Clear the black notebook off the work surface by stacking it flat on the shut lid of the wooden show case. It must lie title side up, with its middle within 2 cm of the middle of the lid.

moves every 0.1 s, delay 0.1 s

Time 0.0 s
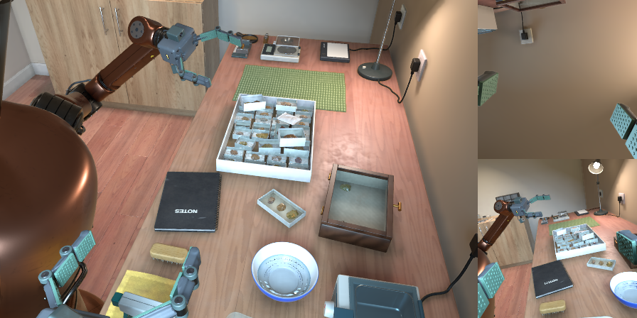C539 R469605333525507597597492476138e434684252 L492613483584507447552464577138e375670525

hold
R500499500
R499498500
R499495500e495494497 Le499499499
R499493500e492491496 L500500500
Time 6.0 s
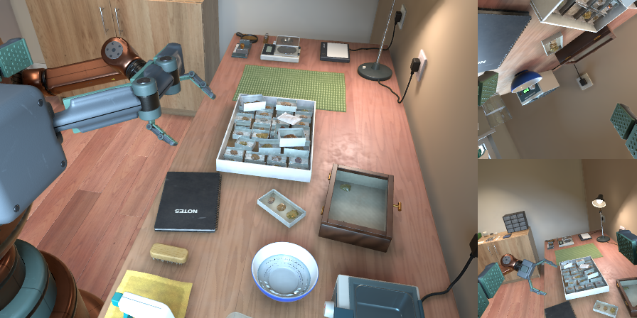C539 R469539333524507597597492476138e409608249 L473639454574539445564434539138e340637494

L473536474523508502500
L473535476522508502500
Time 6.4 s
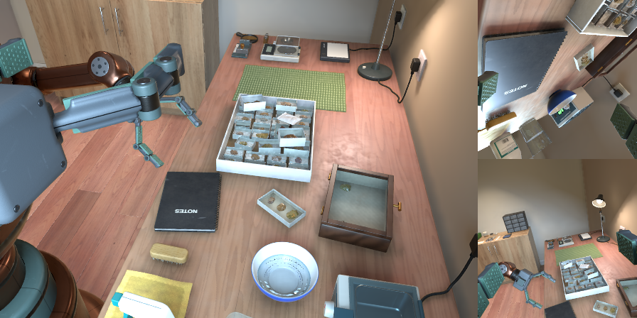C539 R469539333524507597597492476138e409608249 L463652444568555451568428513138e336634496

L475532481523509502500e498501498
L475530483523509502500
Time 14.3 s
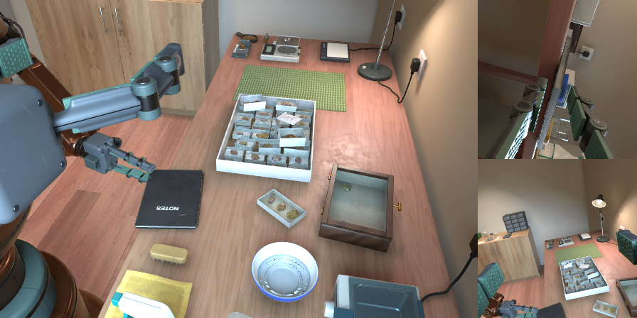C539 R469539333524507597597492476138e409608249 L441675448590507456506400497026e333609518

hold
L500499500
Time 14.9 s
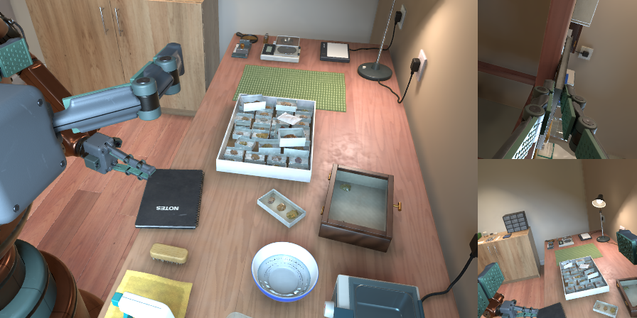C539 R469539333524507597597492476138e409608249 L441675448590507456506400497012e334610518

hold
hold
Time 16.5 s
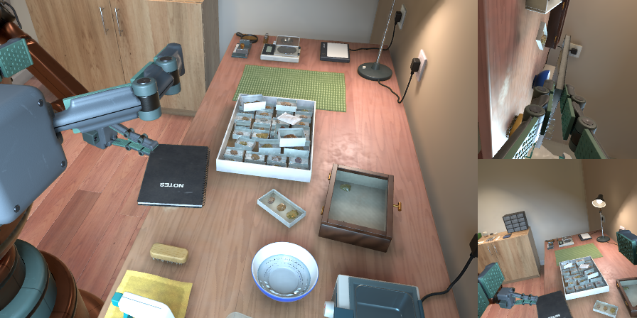C539 R469539333524507597597492476138e409608249 L445652446589509456508400495011e330599522

hold
L500499500498500498500
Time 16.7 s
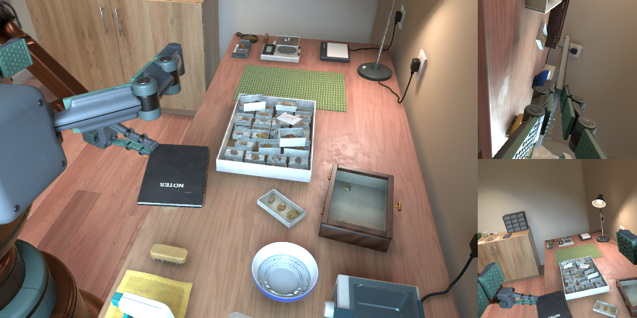C539 R469539333524507597597492476138e409608249 L445652446589509456508400495011e330599522

hold
hold
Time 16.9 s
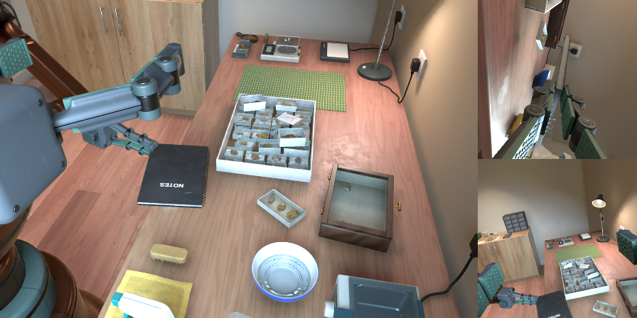C539 R469539333524507597597492476138e409608249 L445652445589509456508400495011e330599522

hold
Le506498504
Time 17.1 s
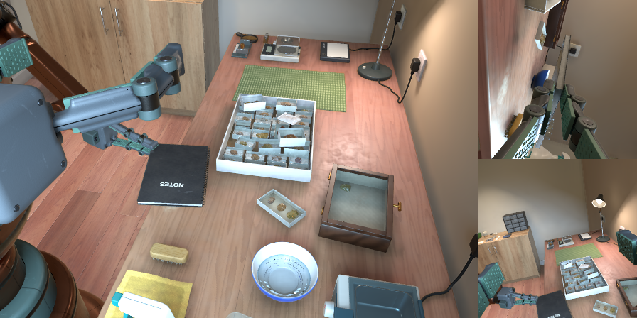C539 R469539334524507597597492476138e409608249 L445652446590508456507400496011e330599522

Le514494509
Le524491514
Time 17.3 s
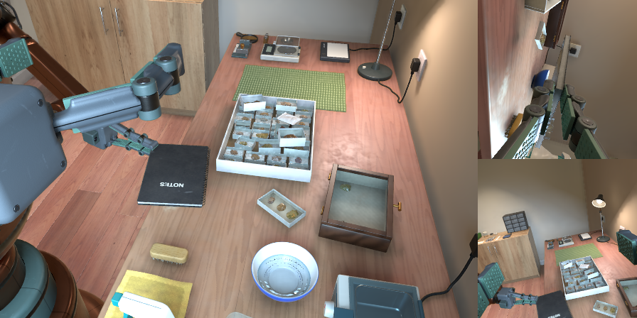C539 R469539333524507597597492476138e409608249 L445652446590508456507400496011e331599522

Le531488517
Le535487518
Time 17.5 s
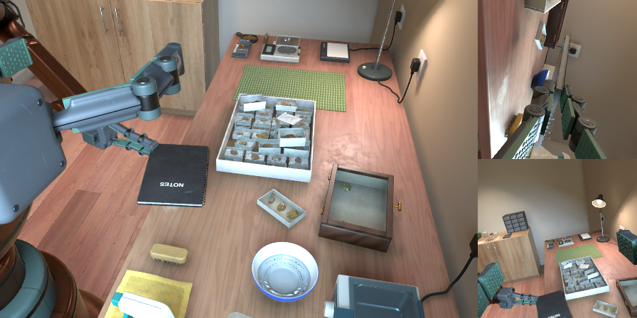C539 R469539333524507597597492476138e409607249 L445652445590508456507400496011e334598524

L500499500e538487517
Le539486516
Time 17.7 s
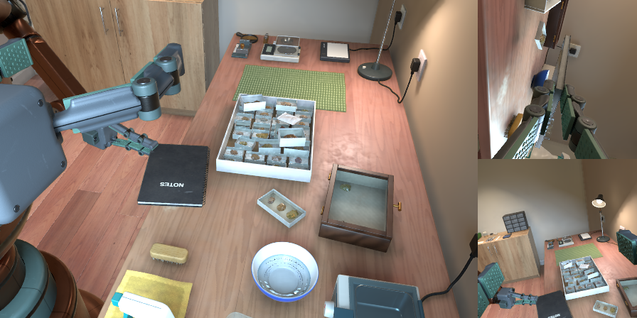C539 R469539333524507597597492476138e409607249 L445652445590508456507400496011e339596527

Le540487514
Le540488512
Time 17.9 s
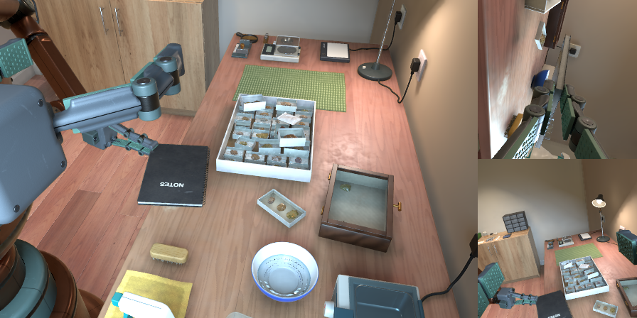C539 R469539333524507597597492476138e409608249 L445652445590508456507400496011e345593529

Le540488511
Le539489509
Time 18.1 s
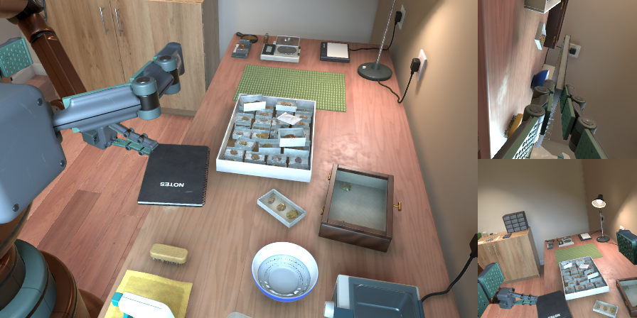C539 R469539333524507597597492476138e409607249 L445652445590508456507400496011e351591531

Le538490507
Le537491505
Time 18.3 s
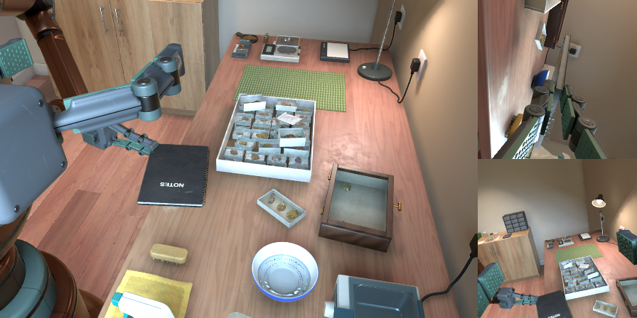C539 R469539333524507597597492476138e409608249 L445652446590508456507400496011e357589533

Le536493503
Le535493502
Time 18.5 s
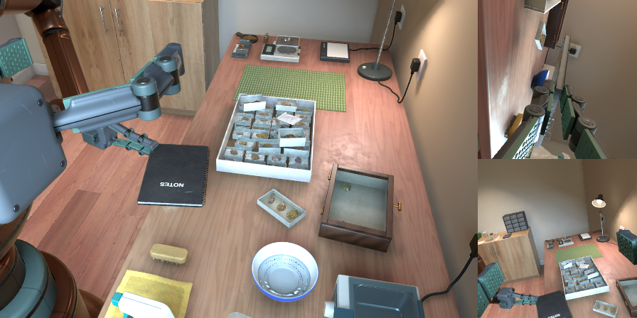C539 R469539333524507597597492476138e409608249 L445652446590508456507400496011e363588534

Le534494501
Le532495500
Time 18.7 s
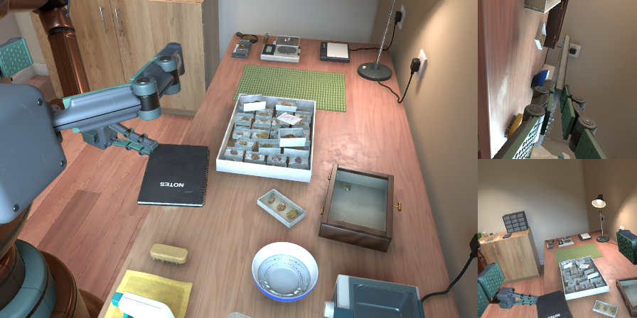C539 R469539333524507597597492476138e409607249 L445652446590508456507400496011e369586534

Le532495499
Le532496498
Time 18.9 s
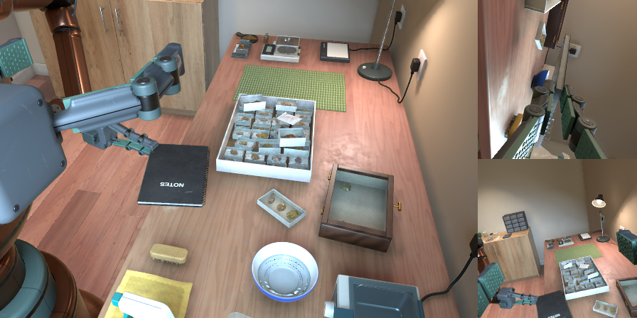C539 R469539333524507597597492476138e409608249 L445652446590508456507400496011e374585535

Le532496497
Le531496497
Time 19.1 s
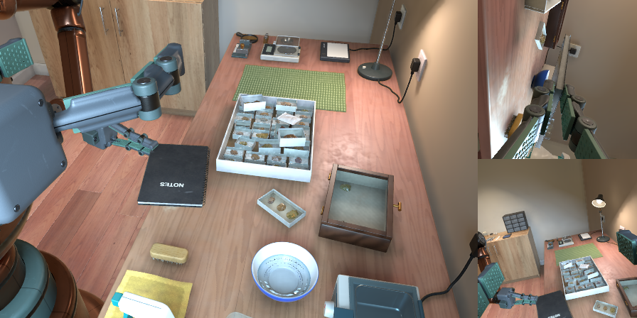C539 R469539333524507597597492476138e409607249 L445652446590508456507400496011e379584534

Le531498495
Le532497495
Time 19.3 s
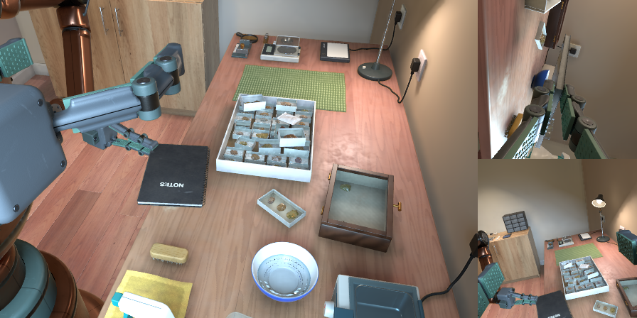C539 R469539333524507597597492476138e409607249 L445652446590508456507400496011e385583534

Le532499493
Le532499492
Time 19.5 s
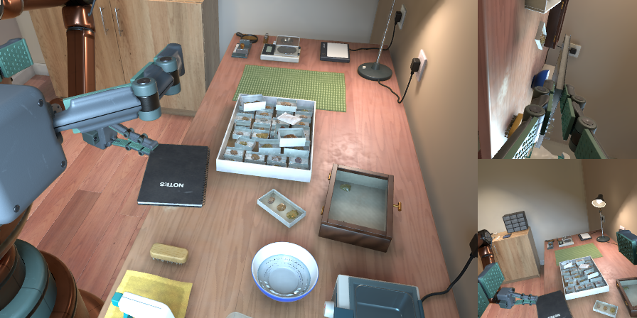C539 R469539333524507597597492476138e409608249 L445652446590508456507400496011e390583533

Le533499491
L500499500498500499500e533500490
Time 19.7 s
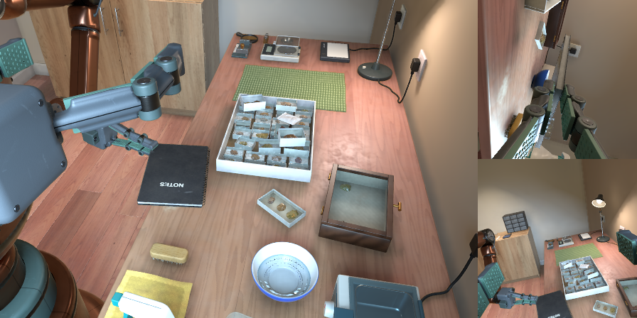C539 R469539333524507597597492476138e409607249 L445652446590508456507400496011e395582532

Le534500489
L501499500e532501488
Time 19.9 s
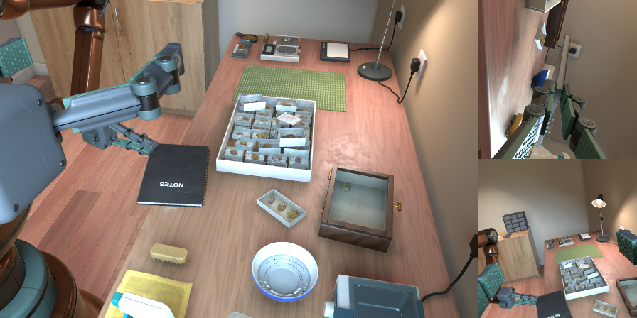C539 R469539333524507597597492476138e409607249 L445652446590508456507400496011e400582531

L504497499
L510493497499499499500
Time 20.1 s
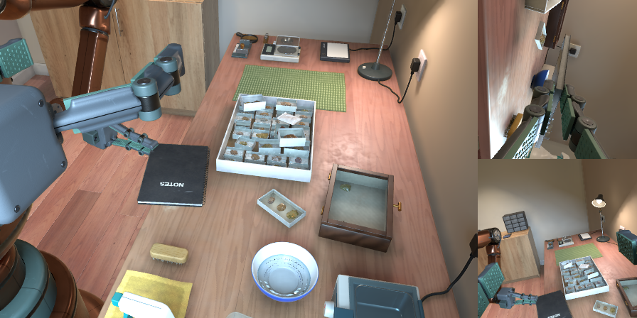C539 R469539333524507597597492476138e409608249 L445652446590508456507400496011e405582529

L521487496500497500500
L531481494500496501500
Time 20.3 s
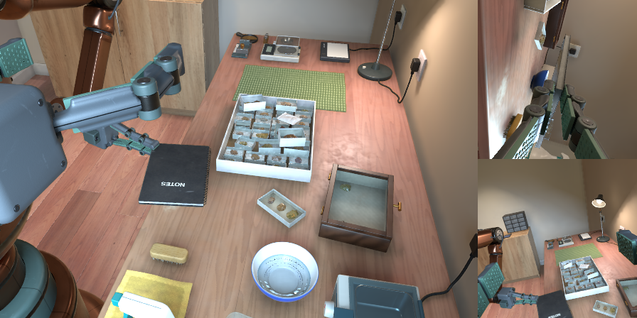C539 R469539333524507597597492476138e409607249 L446652446590508456507400496011e408581528

L544474492500495501500
L553470490500494501500
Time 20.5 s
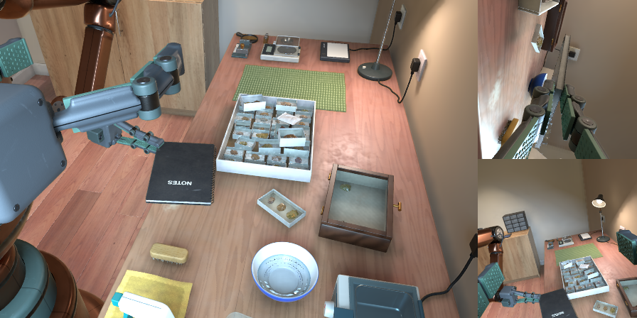C539 R469539334524507597597492476138e409607249 L451649445591510459509400496011e409579528

L559469488501493501500
L562471488501492502500e519484494
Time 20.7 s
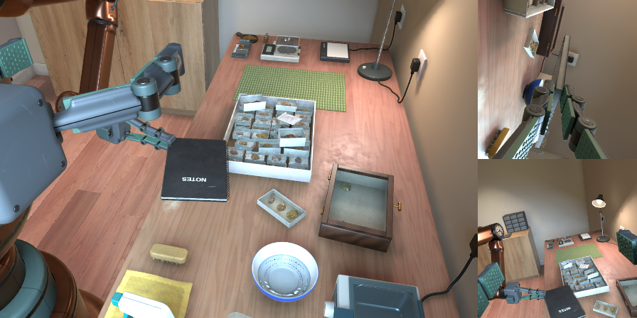C539 R469539333524507597597492476138e409607249 L459645443592512462510401495011e410575528

L565475487501491502500
L567479487501491502500
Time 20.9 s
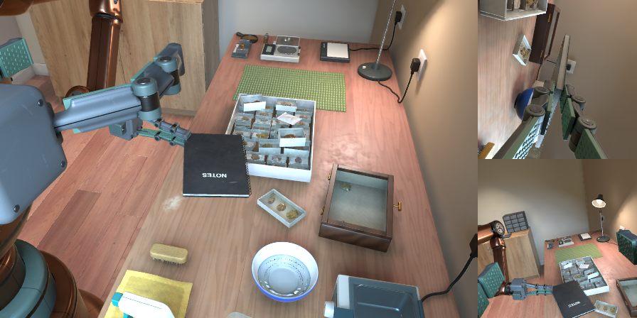C539 R469539333524507597597492476138e409608249 L469640441593514466513401494011e412572528

L568485486501491502500
L568488487501491503500e534500480
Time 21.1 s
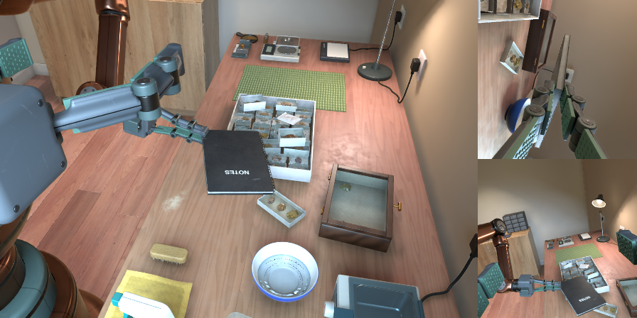C539 R469539333524507597597492476138e409608249 L480637439594517471515401493011e416571526

L569492487501491503500e540497475
L570493487501491503500e543496470
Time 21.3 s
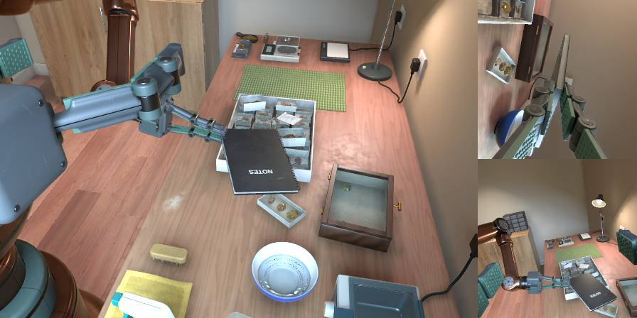C539 R469539334524507597597492476138e409608249 L491635437595519476518402493011e421571523

L570494487502491502500e542497469
L570494486502490502500e539500469
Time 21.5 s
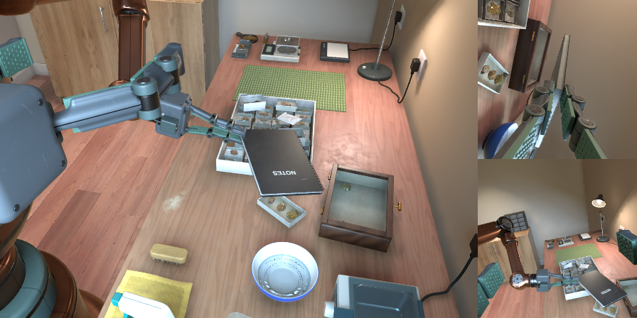C539 R469539333524507597597492476138e409607249 L502634435596522482521403493011e428570518

L570494487502490503500
L569496487501491503500
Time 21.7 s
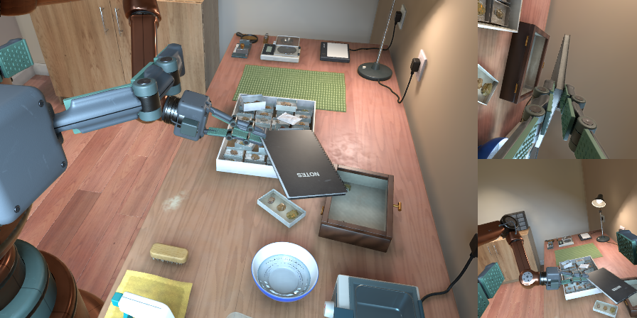C539 R469539333524507597597492476138e409608249 L513634433596525487524403492011e435569513

L564504488501492502500
L557513489501494501500
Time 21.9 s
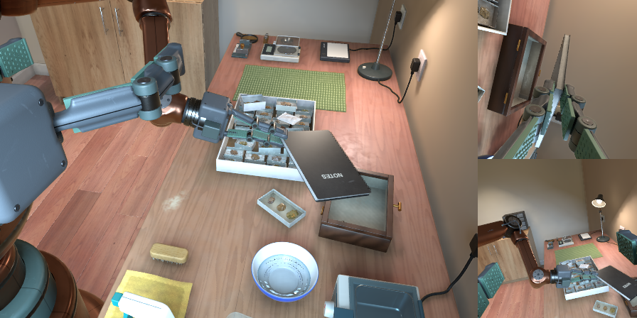C539 R469539333524507597597492476138e409607249 L522633432596527492526404492011e441569508

L545524491
L533532494500498499500
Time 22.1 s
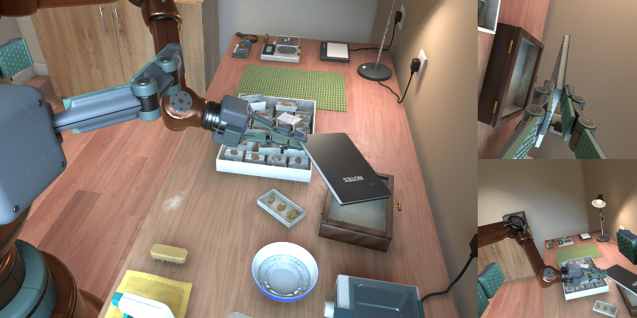C539 R469539333524507597597492476138e409607249 L535634429596529497529405492011e446571502

L521533497
L513529498
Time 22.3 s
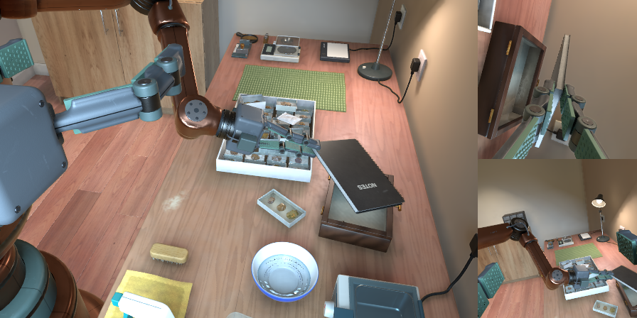C539 R469539333524507597597492476138e409607249 L541639428595530499530405492011e449574498

L507520499
L502513499
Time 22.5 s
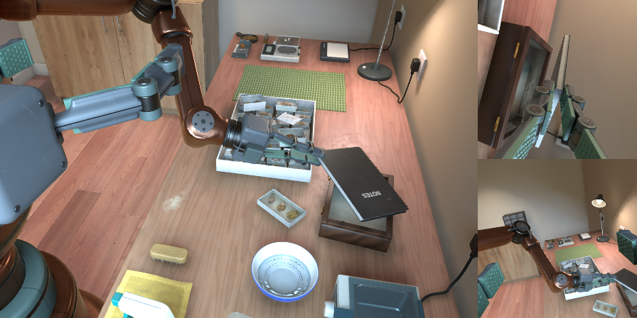C539 R469539333524507597597492476138e409607249 L544645428596529499529405493011e450578495

L500506501
L499504501
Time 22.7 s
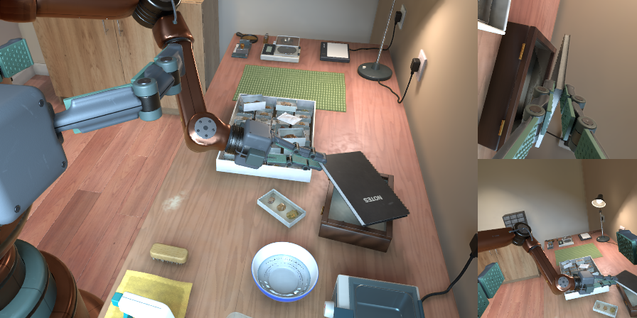C539 R469539333524507597597492476138e409607249 L545647427596528499528404493011e450580494

hold
hold
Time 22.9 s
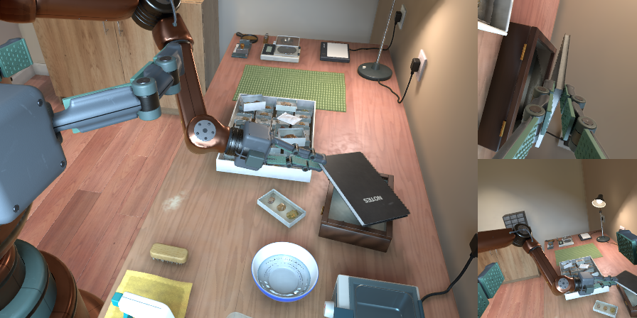C539 R469539333524507597597492476138e409607249 L545648427596527499527404493011e450581494

hold
L500501500500500502540
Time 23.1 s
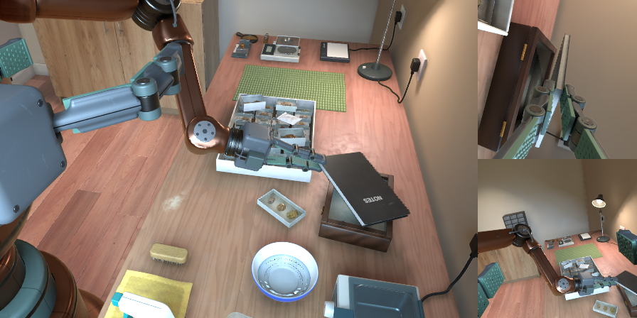C539 R469539333524507597597492476138e409607250 L545648427596527499527404493011e450581494

L500502500502500503540
L500503500502500502540
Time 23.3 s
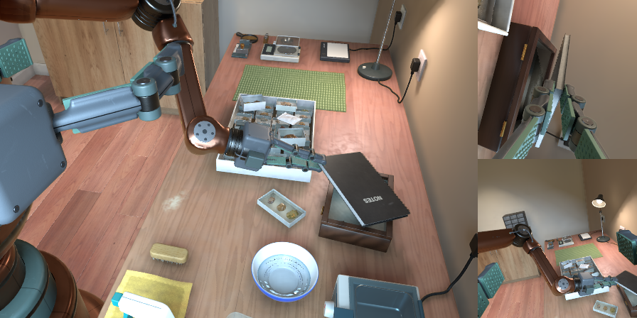C539 R469539333524507597597492476138e409607250 L545648427596528499527404493013e450581494

L500504500501500501540
L500507500500500500540
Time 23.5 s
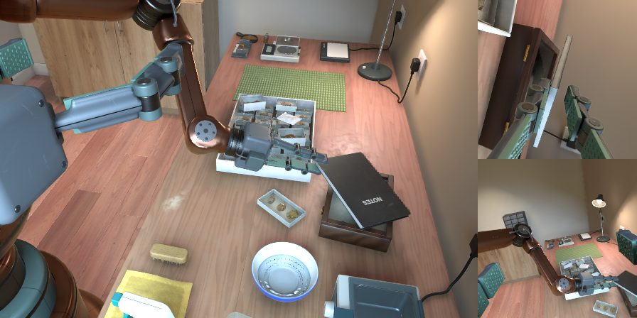C539 R469539333524507597597492476138e409608249 L545649427596529499529405492027e450581494

L501512500500500500534
L501516499
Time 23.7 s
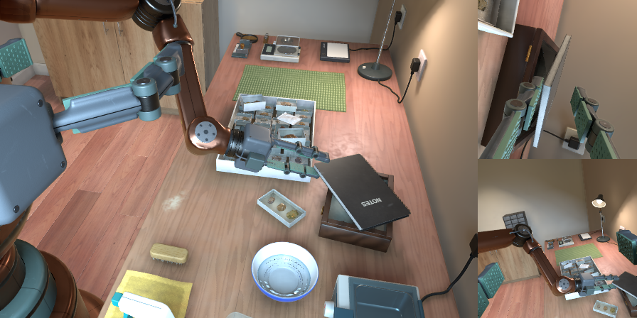C539 R469539333524507597597492476138e409607249 L545650427596529499529405492045e450581494

L501519499
L499519499
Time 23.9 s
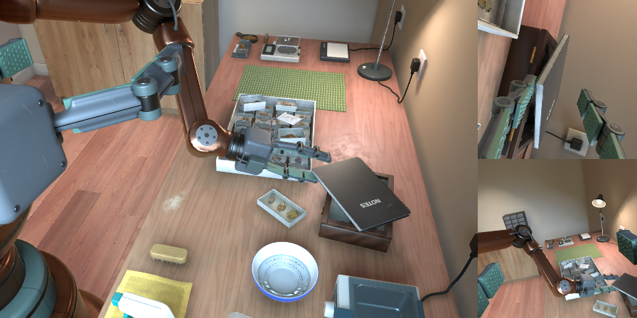C539 R469539333524507597597492476138e409607249 L545652427596529499529405492063e450583493

L491512500
L482504500
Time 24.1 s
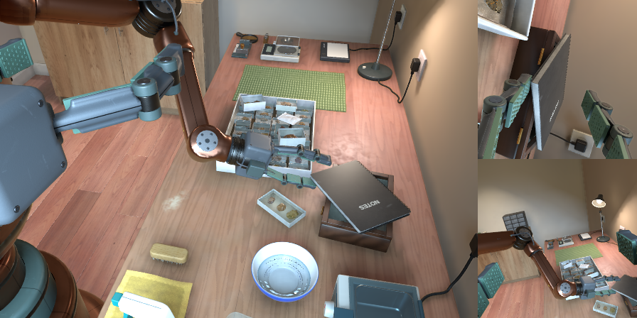C539 R469539333524507597597492476138e409607249 L545655427596529499529405492070e450585492

L470495500
L463487501e494490514
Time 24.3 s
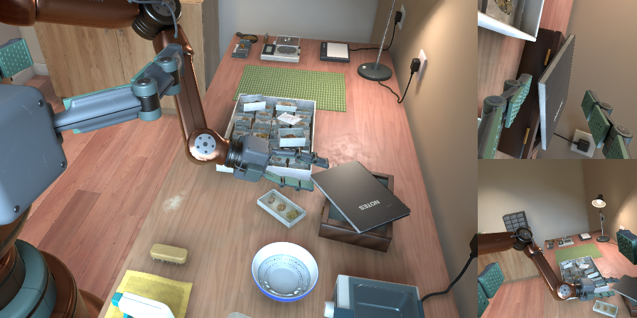C539 R469539333524507597597492476138e409607249 L543657427596529499529405492070e450586492

L460476501e493485517
L461467501
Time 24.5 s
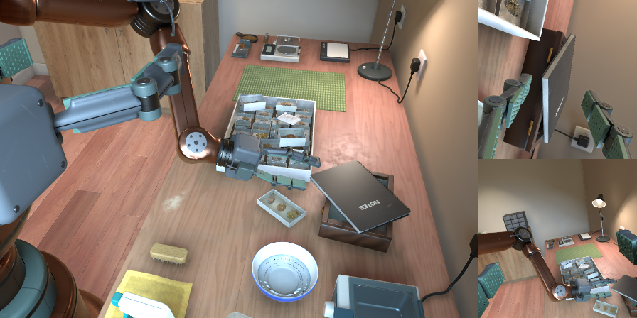C539 R469539333524507597597492476138e409608250 L537655427596529499529405492070e448585494

L465461501
L469461501
